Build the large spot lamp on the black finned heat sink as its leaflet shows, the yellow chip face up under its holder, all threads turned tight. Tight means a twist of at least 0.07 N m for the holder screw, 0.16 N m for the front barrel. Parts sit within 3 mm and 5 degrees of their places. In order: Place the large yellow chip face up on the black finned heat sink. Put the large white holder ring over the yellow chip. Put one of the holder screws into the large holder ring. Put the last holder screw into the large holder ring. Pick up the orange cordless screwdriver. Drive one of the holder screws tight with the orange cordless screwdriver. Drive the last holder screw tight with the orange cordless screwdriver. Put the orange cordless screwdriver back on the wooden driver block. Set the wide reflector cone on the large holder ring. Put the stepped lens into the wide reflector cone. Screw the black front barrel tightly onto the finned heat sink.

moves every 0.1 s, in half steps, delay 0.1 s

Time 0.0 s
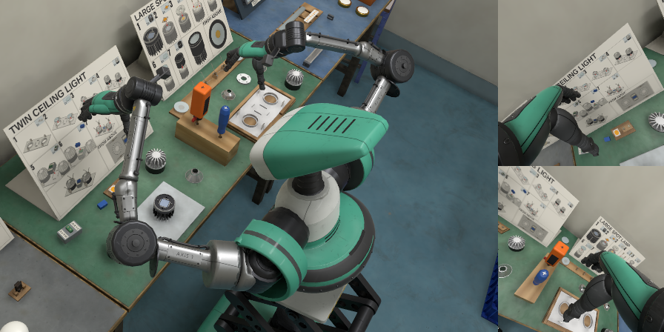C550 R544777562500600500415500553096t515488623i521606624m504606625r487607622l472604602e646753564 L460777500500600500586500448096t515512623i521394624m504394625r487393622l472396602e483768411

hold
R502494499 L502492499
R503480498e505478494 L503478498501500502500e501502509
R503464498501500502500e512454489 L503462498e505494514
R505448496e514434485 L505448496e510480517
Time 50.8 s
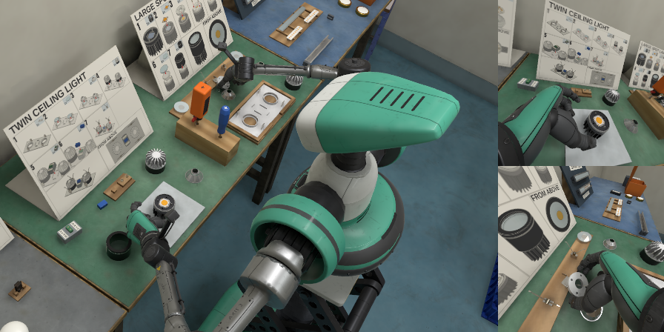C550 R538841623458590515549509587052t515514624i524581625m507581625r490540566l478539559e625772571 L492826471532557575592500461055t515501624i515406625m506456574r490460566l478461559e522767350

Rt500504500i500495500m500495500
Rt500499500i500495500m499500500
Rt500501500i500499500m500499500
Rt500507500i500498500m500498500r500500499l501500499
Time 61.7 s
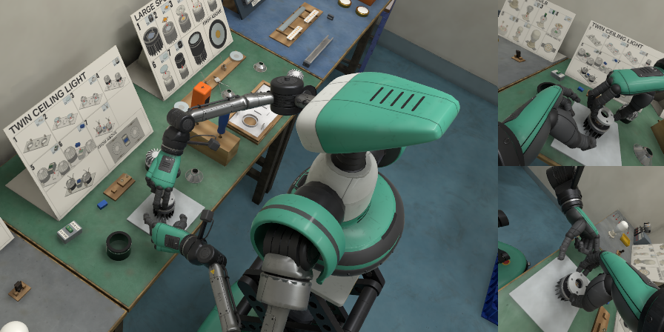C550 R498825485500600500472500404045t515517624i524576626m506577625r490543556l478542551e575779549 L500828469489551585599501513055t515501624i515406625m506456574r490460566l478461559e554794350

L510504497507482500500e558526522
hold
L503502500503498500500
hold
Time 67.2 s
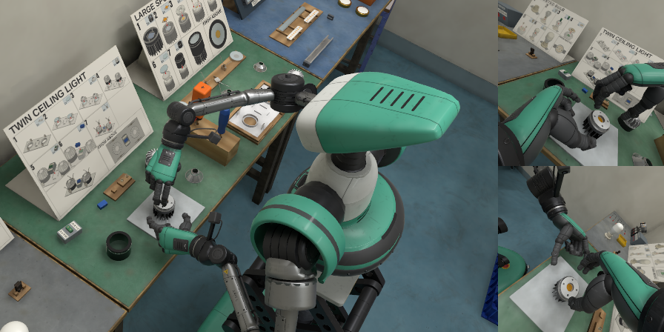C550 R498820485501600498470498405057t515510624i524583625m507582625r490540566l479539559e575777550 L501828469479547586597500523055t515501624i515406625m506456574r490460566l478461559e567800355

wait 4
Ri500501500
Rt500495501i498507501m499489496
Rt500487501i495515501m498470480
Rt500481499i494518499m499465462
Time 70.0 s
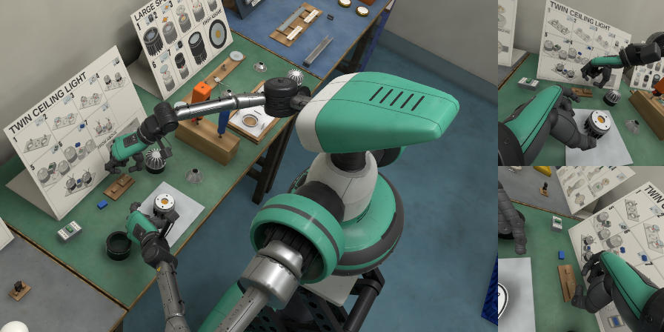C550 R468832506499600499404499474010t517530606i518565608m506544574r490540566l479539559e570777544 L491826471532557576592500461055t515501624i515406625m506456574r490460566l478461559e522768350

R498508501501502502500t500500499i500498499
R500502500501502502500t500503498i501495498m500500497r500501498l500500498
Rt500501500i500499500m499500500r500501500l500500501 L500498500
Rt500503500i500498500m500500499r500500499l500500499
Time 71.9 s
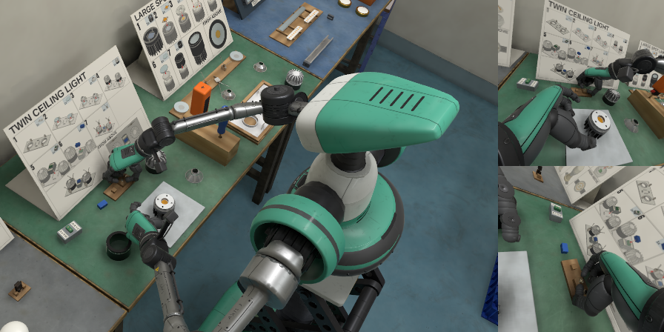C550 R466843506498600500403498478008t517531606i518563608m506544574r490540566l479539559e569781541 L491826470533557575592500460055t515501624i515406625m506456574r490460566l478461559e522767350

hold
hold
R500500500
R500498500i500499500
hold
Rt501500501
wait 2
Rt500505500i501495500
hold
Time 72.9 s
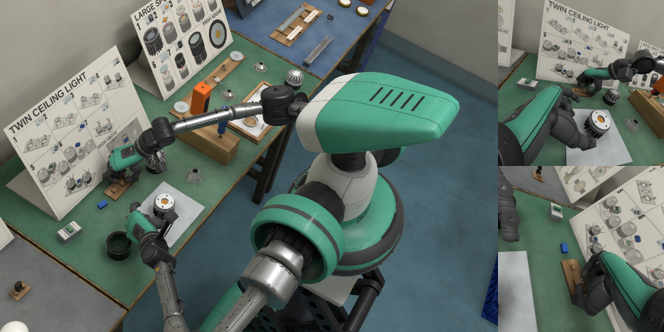C550 R466843506498600500403498478007t518531607i518563608m506543574r490540566l479539559e569781541 L492826470533557575592500460055t515501624i515406625m506456574r490460566l478461559e522767350

Ri501495500
Ri500495500
Rt500501500i500495500
Rt500497499i500500499m500500499
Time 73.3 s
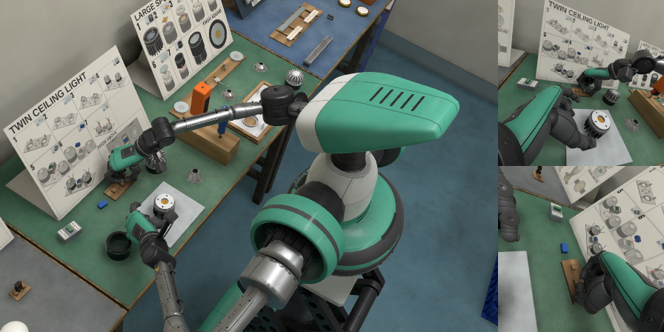C550 R466843506498600500403498478000t518535607i519557608m506543574r490540566l479539559e569781541 L491826470533557575592500460055t515501624i515406625m506456574r490460566l478461559e522767350

Ri500501499r500500499l500500499
Rm500500499
Rt500501500i500499500m500500499
Rr500500499
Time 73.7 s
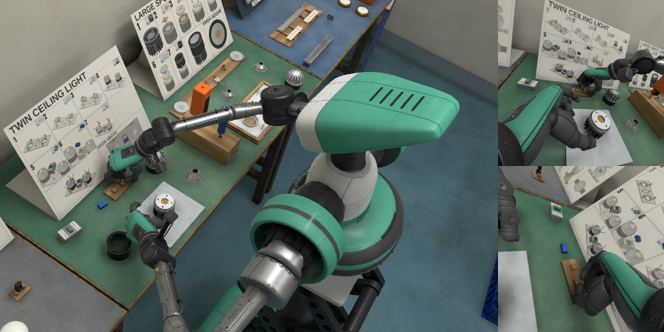C550 R466843506498600500403498478002t518533606i519557607m506544573r490540565l478539559e569781541 L491826470533557575592500460055t515501624i515406625m506456574r490460566l478461559e522767350

Rm500500501r500500501l501500501
hold
hold
Rm500500499r500500499l500500499
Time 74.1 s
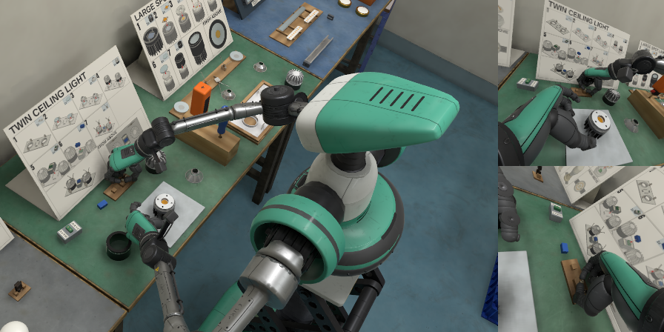C550 R466843506498600500403498478001t518534606i519556608m506543574r490540566l479539559e569781541 L491826470533557575592500460055t515501624i515406625m506456574r490460566l478461559e522767350

hold
hold
R500496500r500500499
R500494500
R500488500
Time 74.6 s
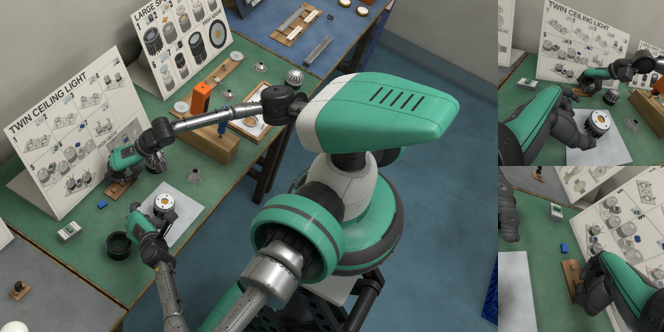C550 R466843506498600500403498478001t518534606i519556608m506543573r490540565l479539558e569781541 L491826470533557575592500460055t515501624i515406625m506456574r490460566l478461559e522767350

R500486500
R500482500
R502480499
R502480499
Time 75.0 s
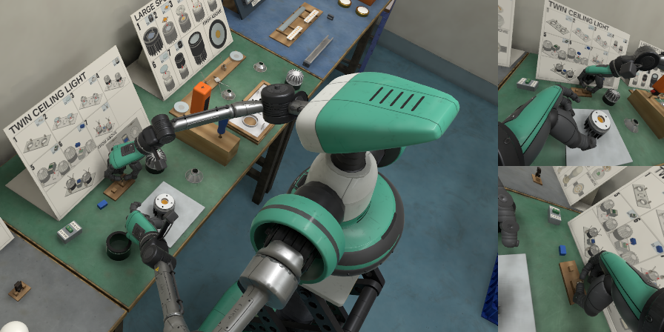C550 R466840506498600500403498478001t518534606i519556608m506543573r490540564l479539558e569780541 L491826470533557575592500460055t515501624i515406625m506456574r490460566l478461559e522767350

R506482498500498500500
R521478492500494500500
R542472482500490500500
R565468470500484500500
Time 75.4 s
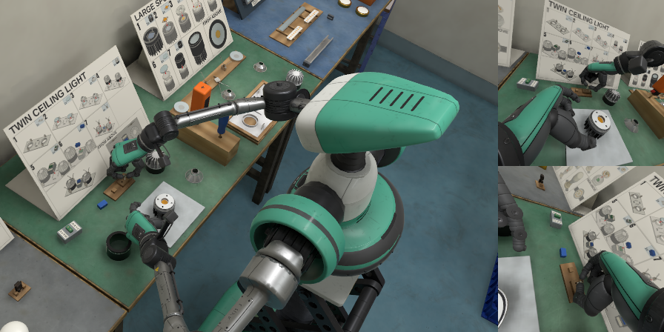C550 R469836505498600500403498475001t518534606i519556608m506543573r490540564l479539558e570779544 L491826470533557575592500460055t515501624i515406625m506456574r490460566l478461559e522767350

R585468461499478498500e541492547
R598468454499474498500
R599472453500474497500
R588482458500476497500
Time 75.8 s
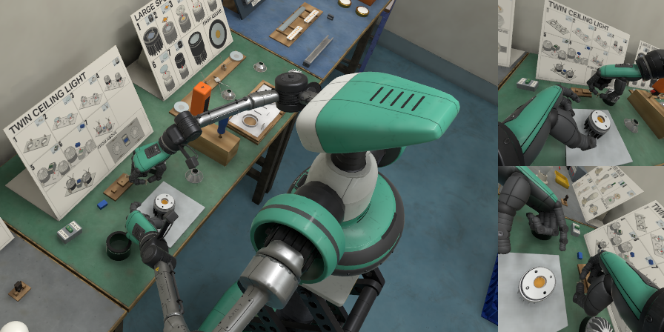C550 R486829497498600499408498461001t518534606i519556608m506543573r490540564l479539558e578778553 L491826470533557575592500460055t515501624i515406625m506456574r490460566l478461559e522767350

R570492467499480498500
R545502480499488498500
R522508489499494498500
hold
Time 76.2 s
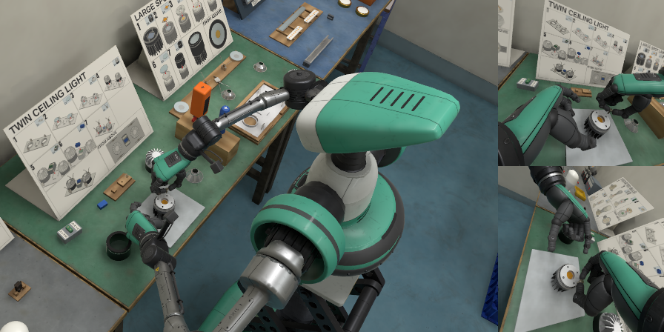C550 R498828491498600499413498451001t518534606i519556608m506543573r490540564l479539558e585779557 L492826470533557575592500460055t515501624i515406625m506456574r490460566l478461559e522767350

R502502499
hold
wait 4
R499504498
R499506498
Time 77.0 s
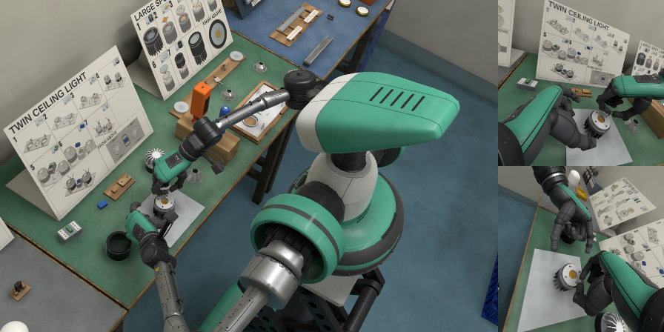C550 R499829490499600499413498450001t518534606i519556608m506543573r490540564l479539558e585779557 L491826470533557575592500460055t515501624i515406625m506456574r490460566l478461559e522767350

hold
R500502500
hold
hold
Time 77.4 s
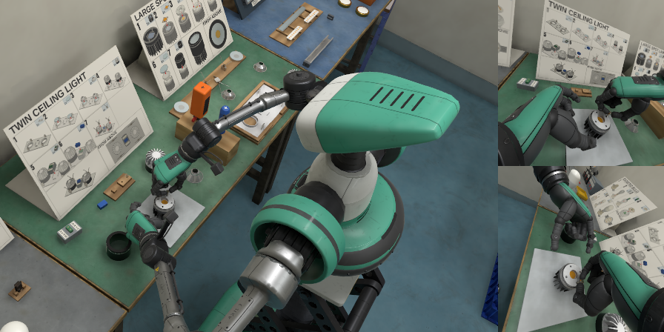C550 R498829490499600499413498450001t518534606i519556608m506543573r490540564l479539558e585780557 L491826470533557575592500460055t515501624i515406625m506456574r490460566l478461559e522767350

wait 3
R500502500
R502506499
R502512499
R499512498
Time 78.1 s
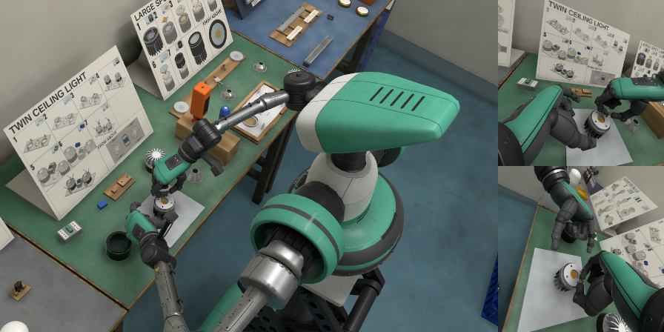C550 R498830490499600499413498450001t518534606i519556608m506543573r490540564l479539558e585780557 L491826470533557575592500460055t515501624i515406625m506456574r490460566l478461559e522767350

R499508498
R500504500
hold
hold
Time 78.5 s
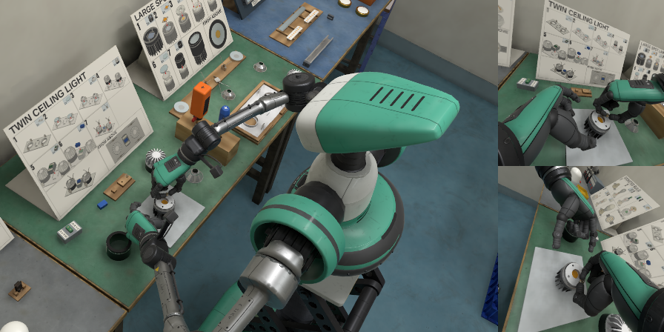C550 R498832490499600499413498450001t518534606i519556608m506543573r490540564l479539558e585781556 L491826470533557575592500460055t515501624i515406625m506456574r490460566l478461559e522767350

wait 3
Rt500499500i500501500
Rt500498500i500502500
Rt500497500i500503500
Ri499504500
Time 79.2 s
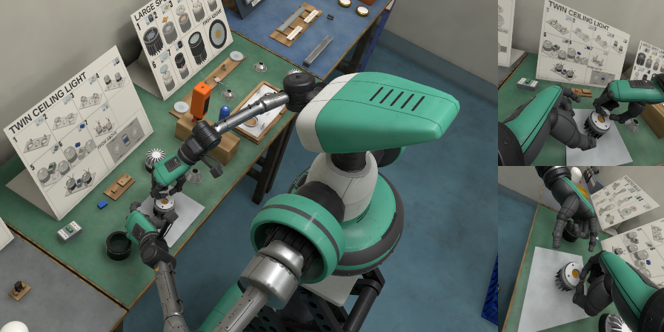C550 R498832490499600499413498450003t518533606i519557608m506543573r490540564l479539558e585781556 L491826470533557575592500460055t515501624i515406625m506456574r490460566l478461559e522767350

Rt500499500i499504500m500500501r500500501l500500501
hold
Rt500501500m500500501r500500501
Rr500500501
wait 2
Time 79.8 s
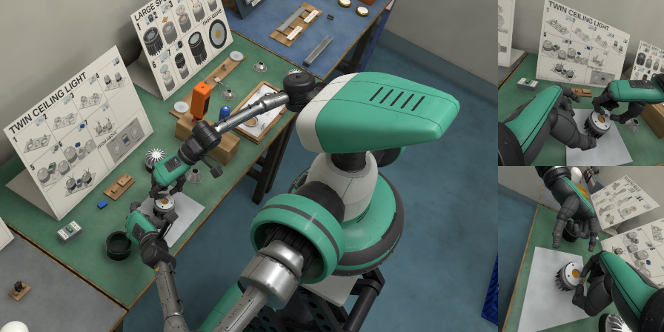C550 R498832490499600499413498450006t518532606i518562608m506543574r490540566l478539559e585781556 L491826470533557575592500460055t515501624i515406625m506456574r490460566l478461559e522767350

R498490501t500499500i500501500
R495482504
R482476513500506500500e490484503
R466480525500510500500e484482499
R440488541500516500500
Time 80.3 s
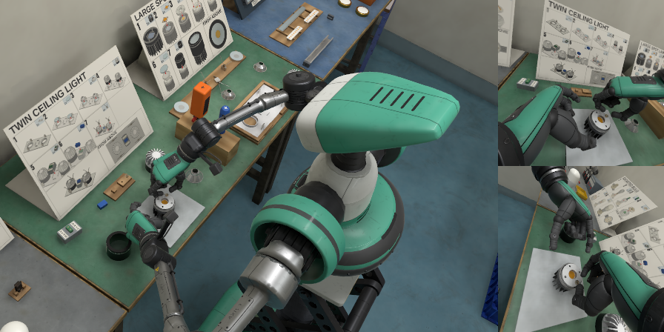C550 R497829491499600499413498451007t518531606i518563608m506543574r490540566l478539559e585779557 L492826470533557575592500460055t515501624i515406625m506456574r490460566l478461559e522767350

R424498552500522500500
R414504559500526500500
R413510560501526502500
R423518553501522502500
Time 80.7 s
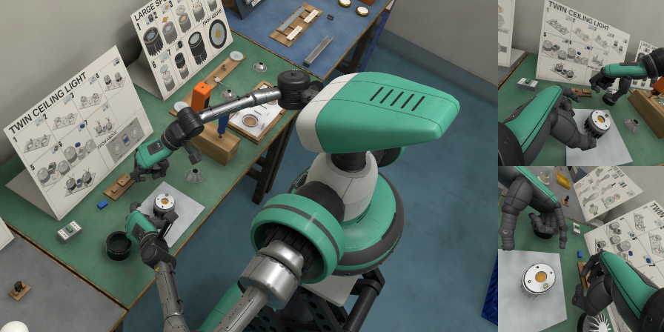C550 R483828501499600499407499464007t518531606i518563608m506543574r490540566l478539559e579777554 L491826470533557575592500460055t515501624i515406625m506456574r490460566l478461559e522767350

R438522544501518502500
R459524529501512502500
R479522515
R494514505501502502500
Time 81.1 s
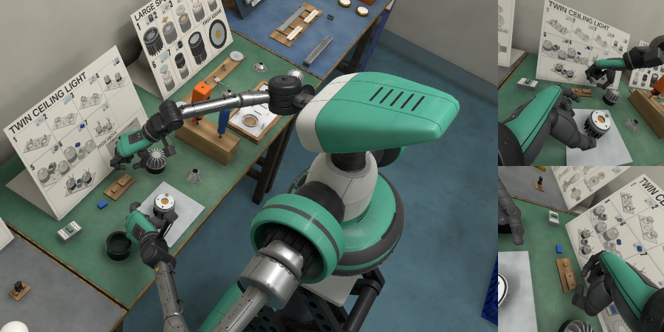C550 R470832510499600499403499476007t518531606i518563608m506543574r490540566l478539559e573778547 L491826470533557575592500460055t515501624i515406625m506456574r490460566l478461559e522767350

hold
hold
hold
hold
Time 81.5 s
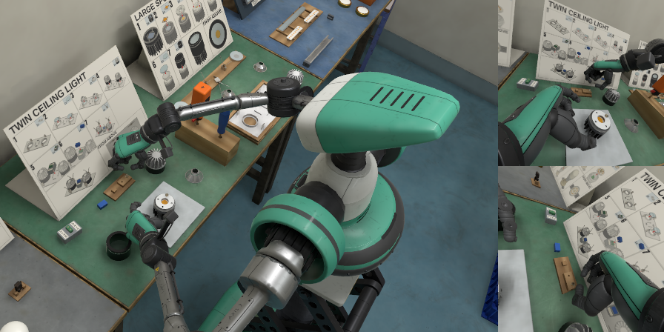C550 R469834511499600500403499477007t518531606i518563608m506543574r490540566l478539559e572778547 L491826470533557575592500460055t515501624i515406625m506456574r490460566l478461559e522767350

R500500500
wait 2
R500510500
R500524500
R500534500e501508494
R500536500e498508494
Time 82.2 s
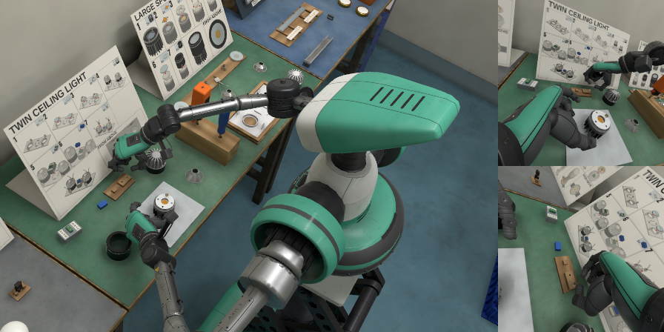C550 R469837511499600500403499477007t518531606i518563608m506543574r490540566l478539559e572779546 L491826470533557575592500460055t515501624i515406625m506456574r490460566l478461559e522767350

R500528500
R500518500
hold
hold
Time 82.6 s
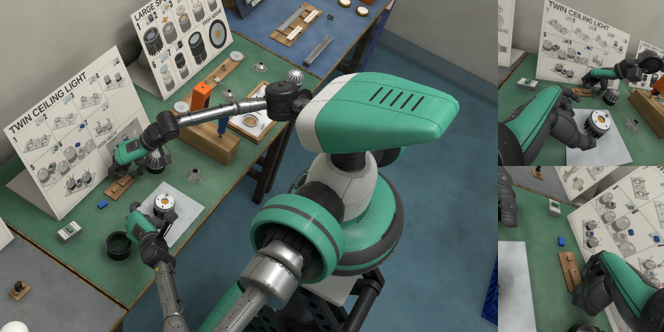C550 R469842511499600500403499477007t518531606i518563608m506543574r490540566l478539559e572781545 L491826470533557575592500460055t515501624i515406625m506456574r490460566l478461559e522767350

hold
hold
R500502500
R500504500
hold
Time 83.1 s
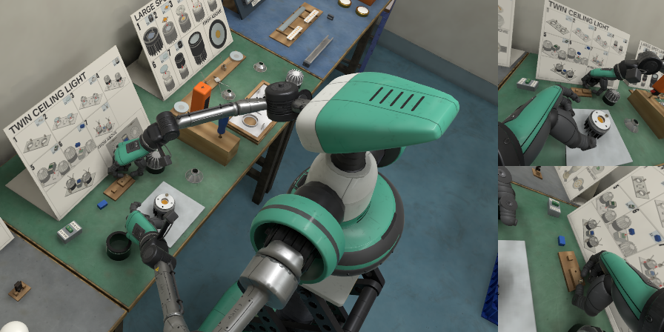C550 R469843511499600500403499477007t518531606i518563608m506543574r490540566l478539559e572781545 L491826470533557575592500460055t515501624i515406625m506456574r490460566l478461559e522767350

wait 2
Rt500505500i500495500
hold
Ri501495500
Ri501495500
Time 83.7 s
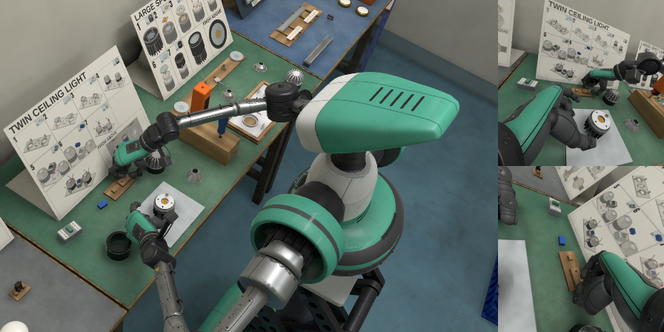C550 R469843511499600500403499477002t518534606i518559608m506543574r490540566l478539559e572781545 L491826470533557575592500460055t515501624i515406625m506456574r490460566l478461559e522767350

Rt500501500i500499500
Rt500497500
Rm500500499r500500499
Rt500500499i500498500l500500499
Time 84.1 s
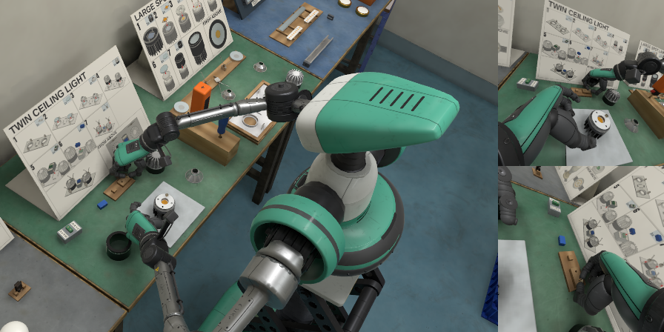C550 R469843511499600500403499477000t517535606i518557608m506543574r490540566l478539559e572781545 L491826470533557575592500460055t515501624i515406625m506456574r490460566l478461559e522767350

Rt500501500
Ri500499500m500500499r500500499
hold
hold
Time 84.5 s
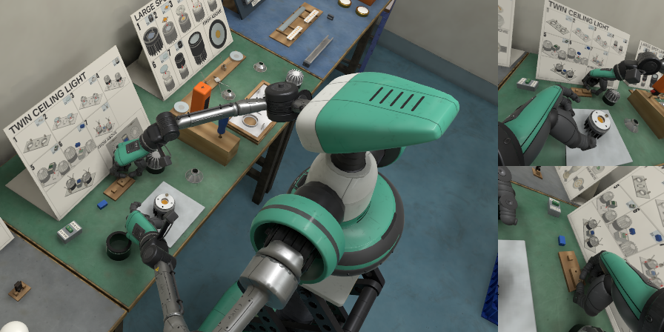C550 R469843511499600500403499477001t517534606i518556608m506543573r490540565l478539558e572781545 L491826470533557575592500460055t515501624i515406625m506456574r490460566l478461559e522767350

hold
hold
hold
R502496499
R502494499
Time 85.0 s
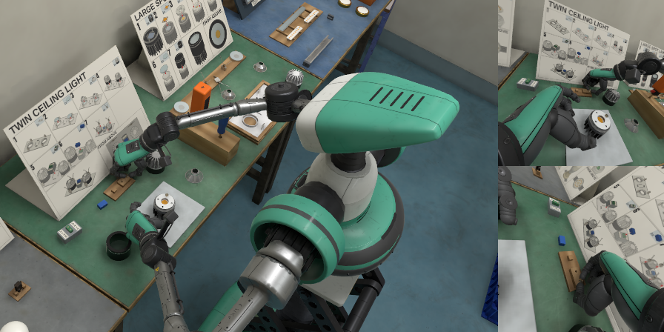C550 R469843511499600500403499477001t517534606i518556608m506543572r490540565l478539558e572781545 L491826470533557575592500460055t515501624i515406625m506456574r490460566l478461559e522767350

R501488502i500499500
R501486502
R500482500
R500480500t500501499
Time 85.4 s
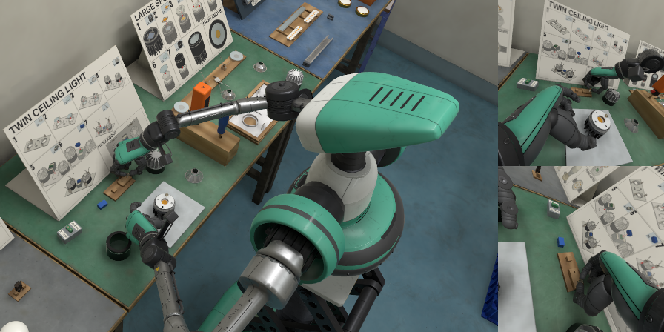C550 R469841511499600500403498477001t517534606i518556608m506543572r490540565l478539558e572781545 L491826470533557575592500460055t515501624i515406625m506456574r490460566l478461559e522767350

R500480500i500499499
R503480498
R510470490500496500500t500501500
R520456480500490500500
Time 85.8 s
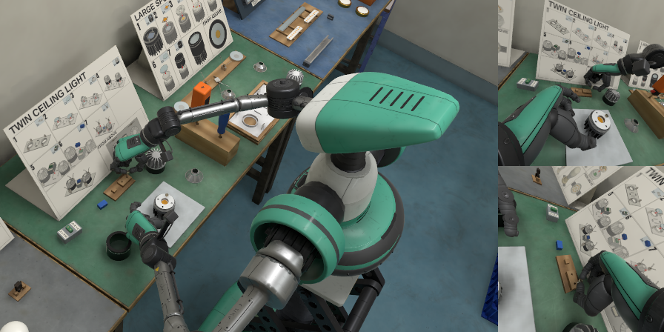C550 R470837511499600500403499477000t517535606i519556608m506543572r490540565l478539558e572779546 L491826470533557575592500460055t515501624i515406625m506456574r490460566l478461559e522767350

R535448463500484500500
R549450448500480500500
R561462434500476500500e516488523
R569476428499474498500
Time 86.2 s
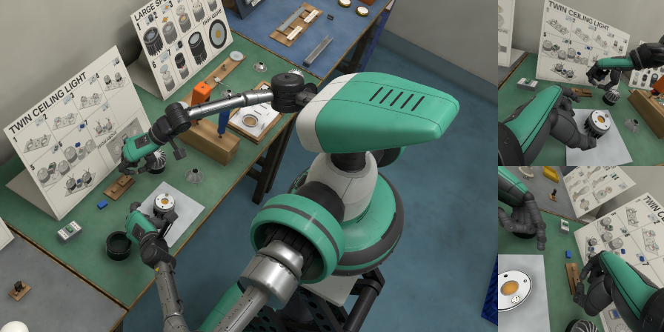C550 R477827502498600500406498466000t517534606i519556608m506543572r490540565l478539558e575777550 L491826470533557575592500460055t515501624i515406625m506456574r490460566l478461559e522767350

R573490423499474498500
R573500423499474498500
R562508433499478498500
R549512448499484498500
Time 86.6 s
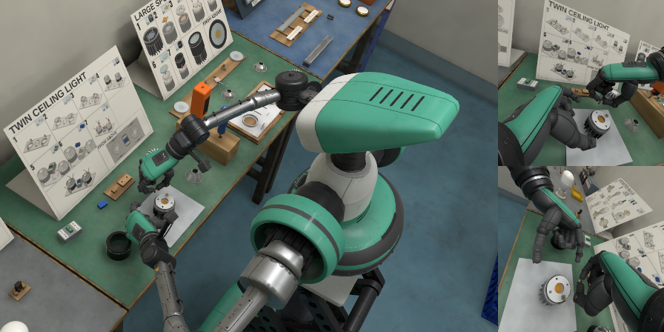C550 R491825487498600499414498450000t517534606i519556608m506543572r490540565l478539558e578777553 L491826470533557575592500460055t515501624i515406625m506456574r490460566l478461559e522767350

R528514467499490498500i500499500
R516512484500494500500
R505508494
hold
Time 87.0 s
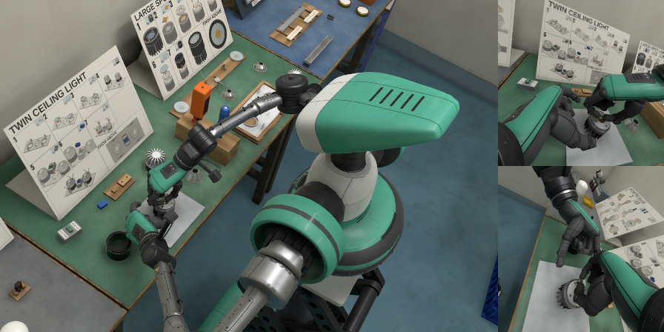C550 R497828481498600499417498444000t517534606i518556608m506543572r490540565l478539558e579780553 L491826470533557575592500460055t515501624i515406625m506456574r490460566l478461559e522767350

R500500500
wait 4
R497504502
R492508503
hold
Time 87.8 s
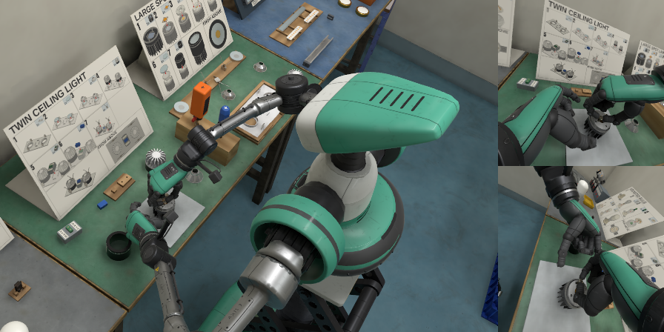C550 R496828481498600499417498444000t517534606i518556608m506543572r490540565l478539558e579780553 L491826470533557575592500460055t515501624i515406625m506456574r490460566l478461559e522767350

hold
hold
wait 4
R501502502
R501504502
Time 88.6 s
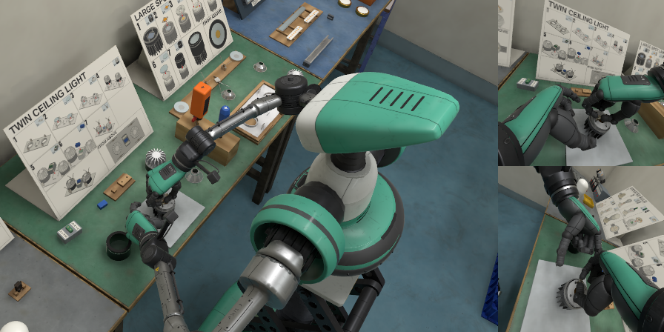C550 R496829481498600499417498444000t517534606i518556608m506543572r490540565l478539558e579780552 L491826470533557575592500460055t515501624i515406625m506456574r490460566l478461559e522767350

R502506499
R502506499
R500508497
R500510497
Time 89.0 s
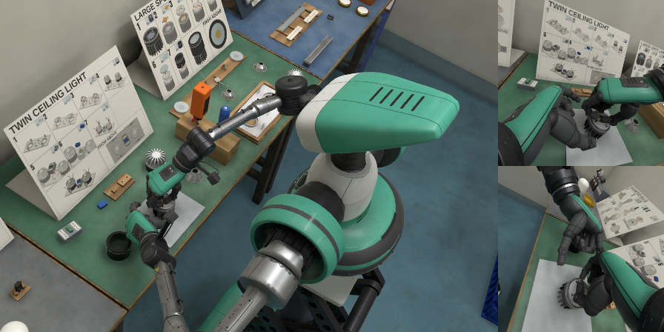C550 R496830481498600499417498444000t517535606i518556608m506543572r490540565l478539558e579781552 L491826470533557575592500460055t515501624i515406625m506456574r490460566l478461559e522767350

R500508497
Ri500499499
hold
Rt500505500i501495500m500500502r500500502l501500501
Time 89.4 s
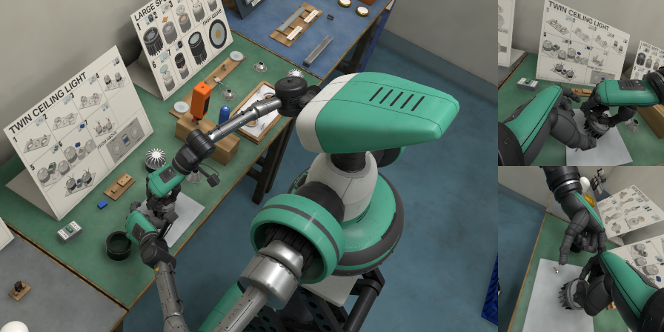C550 R496832481498600499417498444000t517535606i519555608m506543572r490540565l478539558e580782552 L491826470533557575592500460055t515501624i515406625m506456574r490460566l478461559e522767350

hold
Rr500500501
R501498502t500498500i499506500
R501490502t500492500i498512499
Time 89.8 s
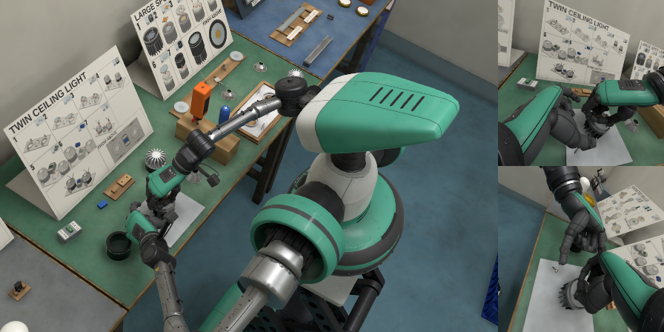C550 R496832481498600499417498444000t517539606i519552608m506543574r490540566l479539559e580782552 L491826470533557575592500460055t515501624i515406625m506456574r490460566l478461559e522767350

R501476502t500487500i498516499e496484505
R503458510500502500500t499483500i498517500e498476511
R505446524500506500500t498484503i498517502e505472521
R508442549500512497500t497485508i498516509
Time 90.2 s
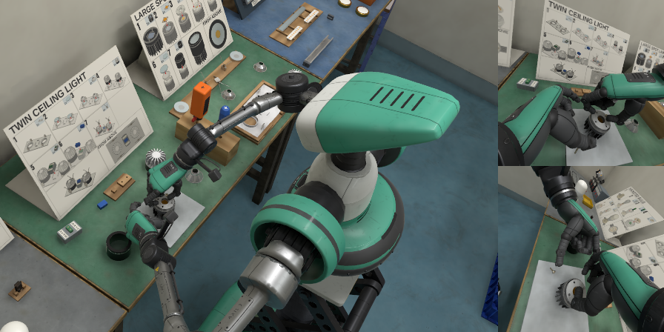C550 R496826482498600499417498445019t517523606i517571608m506543574r490540566l479539559e579779553 L491826470533557575592500460055t515501624i515406625m506456574r490460566l478461559e522767350

R513440572500516497500t497490507
R516438590502520499500
R519442598502522499500t501496502
R518442600500522497500t501498502
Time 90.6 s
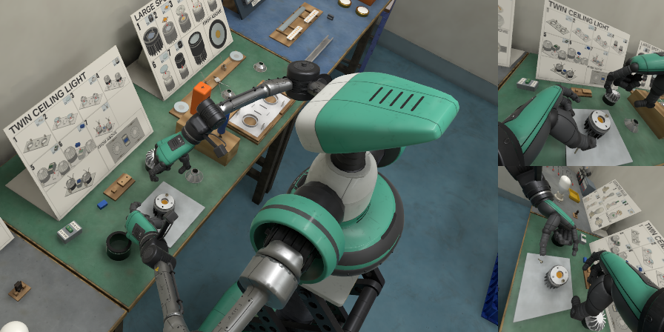C550 R499814497499600500410499456038t514511614i515584616m506543574r490540566l479539559e586773561 L491826471533557575592500460055t515501624i515406625m506456574r490460566l478461559e522767350

R519444602500522497500t501499501
R517446599502522499500
R516450590502520499500e546466526
R512460568499516498500
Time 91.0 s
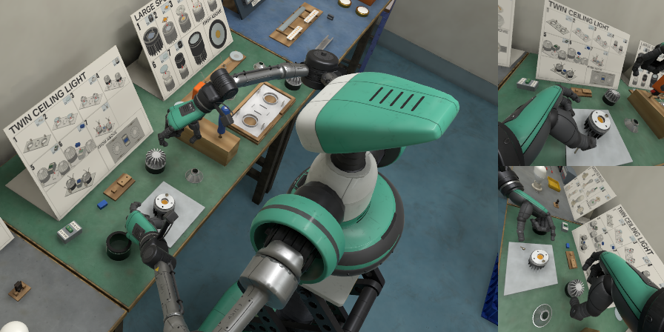C550 R503802518499600500405499470039t515509615i515584616m506543574r490540566l479539559e597767568 L491826470533557575592500460055t515501624i515406625m506456574r490460566l478461559e522767350

R508472546499510498500
R505488524 L500500500
R501494509502502499500
hold
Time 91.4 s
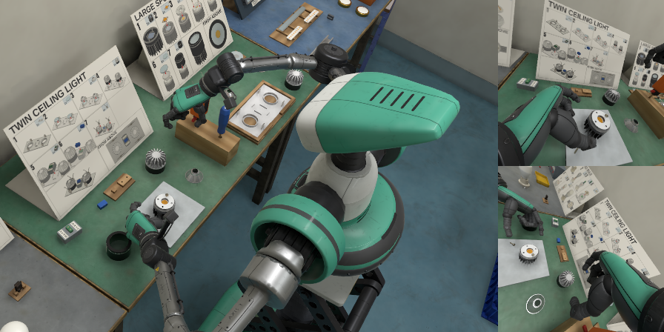C550 R505798526500600499403500476039t515509615i515584616m506543574r490540566l479539559e603763571 L492826471533557575592500460055t515501624i515406625m506456574r490460566l478461559e522767350

R499500498
hold
hold
hold
L502496499492498499500t500495500i500507496
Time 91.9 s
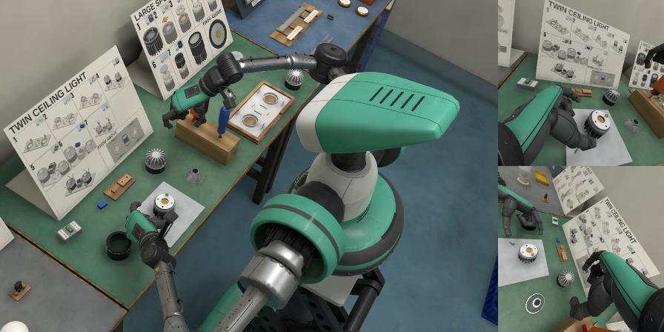C550 R505798526500600500403500477039t515509615i515584616m506543574r490540566l479539559e602763571 L491826471533557575592500460055t515501624i515406625m506456574r490460566l478461559e522767350

L503492498482496498500t500492495i500512487
L506490495469492498500t500488488i501514483
L513492491456490494500t501488483i501510487
L519496489446488494500t501490487i501510495
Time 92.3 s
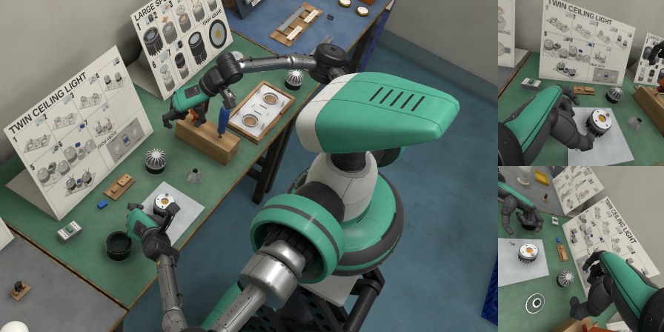C550 R505798526500600500403500477039t515509615i515584616m506543574r490540566l479539559e602763571 L492825470531565569593495463039t515492620i515420613m506456574r490460566l478461559e520763351

L522502489440486496500t501489493i501510499
L523508491440484499500t501490498i501511500
L521510492441482501500t502489499i501505500e464568563
L521512492440482502500i501504500
